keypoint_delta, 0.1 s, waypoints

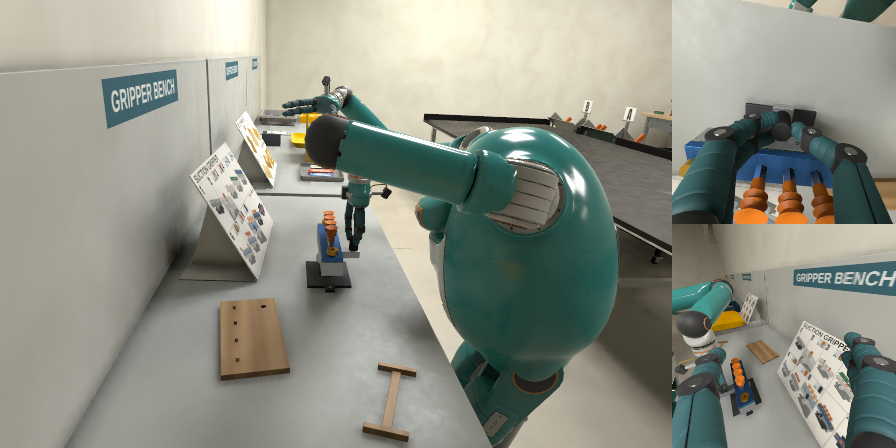R -68 157 1318, -41 13 -90, -91 -3 41, 126, tips 0 -75 146, 12 74 147, -12 74 147. L 71 427 1055, -1 100 -1, 17 -1 -99, 12, tips 0 15 144, 12 -13 146, -12 -16 145. Base. Camera 536, 2 35 94, 100 -5 0

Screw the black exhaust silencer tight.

R500499500499502500499501500 L499498501497501512502501488t500493497i500506498m500506498 B499500500
